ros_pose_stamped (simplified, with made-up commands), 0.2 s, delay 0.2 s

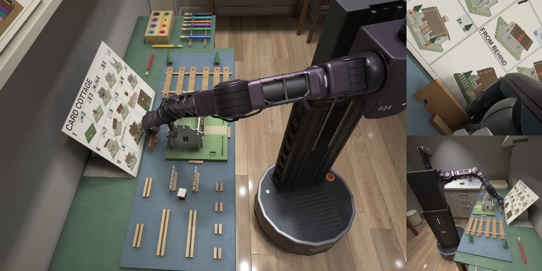R -127 -708 44, -23 -4 -97, -25 -96 9, 2, tips 13 32 105, 20 46 106, 5 47 106, -8 34 56, -18 32 50. Base. Camera 558 -627 877, -60 9 -80, 21 98 -5
pose: {position: {x: -0.1272, y: -0.7080, z: 0.0436}, orientation: {x: 0.985, y: -0.131, z: -0.110, w: 0.033}}
gripper: {position: 0.0021}
thumb: {thumb_x: 0.0128, thumb_y: 0.0320, thumb_z: 0.1052}
index: {index_x: 0.0203, index_y: 0.0463, index_z: 0.1062}
middle: {middle_x: 0.0053, middle_y: 0.0470, middle_z: 0.1058}
ring: {ring_x: -0.0084, ring_y: 0.0337, ring_z: 0.0556}
little: {little_x: -0.0181, little_y: 0.0324, little_z: 0.0501}
base: {forward: 0.0000, left: 0.0000, turn_left: 0.000}

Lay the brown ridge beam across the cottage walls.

pose: {position: {x: -0.1270, y: -0.7078, z: 0.0546}, orientation: {x: 0.985, y: -0.132, z: -0.110, w: 0.032}}
gripper: {position: 0.0000}
thumb: {thumb_x: 0.0167, thumb_y: 0.0636, thumb_z: 0.0879}
index: {index_x: 0.0165, index_y: 0.0300, index_z: 0.0983}
middle: {middle_x: 0.0043, middle_y: 0.0325, middle_z: 0.0973}
ring: {ring_x: -0.0084, ring_y: 0.0337, ring_z: 0.0526}
little: {little_x: -0.0171, little_y: 0.0324, little_z: 0.0481}
base: {forward: 0.0001, left: 0.0000, turn_left: 0.000}
